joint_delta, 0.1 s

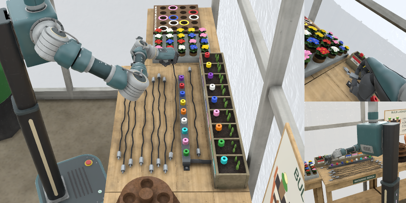R joints 52 23 -81 91 -4 -71 89, 629 5 81, 38 1 -92, 92 -12 38, 3, tips 18 33 106, 18 58 107, 7 45 63, -10 43 56, -22 42 51. Torso joints 763. Base. Camera -40 -1353 1192, 28 69 -67, 92 -40 -3

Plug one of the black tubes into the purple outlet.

R523497442511425471451497t501507496i501493497m500500500r500500500l500500500 B500500500
